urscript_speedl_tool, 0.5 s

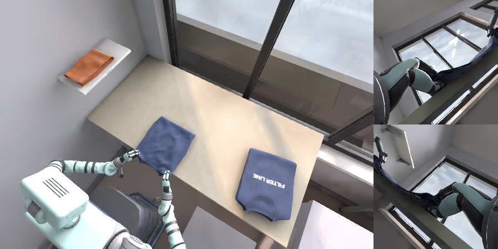R -155 1135 254, 7 38 92, 2 -93 38, 5, tips 14 33 103, 18 50 105, 3 50 105. L -347 1135 379, 80 38 46, -32 93 -19, 2, tips 14 -32 103, 18 -47 105, 4 -47 104. Base. Camera 1151, -3 89 46, 100 3 0

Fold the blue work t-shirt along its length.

speedl(in_tool([-0.010, 0.052, -0.010, 0.15, 0.03, 0.07]), a=5) # right
rq_move(255) # right
set_thumb([0.000, 0.000, 0.000]) # right
set_index([0.000, 0.000, 0.000]) # right
set_middle([0.000, 0.000, 0.000]) # right
speedl(in_tool([-0.009, -0.052, -0.009, -0.17, 0.03, -0.06]), a=5) # left
rq_move(255) # left
set_thumb([0.000, 0.000, 0.000]) # left
set_index([0.000, 0.000, 0.000]) # left
set_middle([0.000, 0.000, 0.000]) # left
set_base([0.000, 0.000, 0.000])
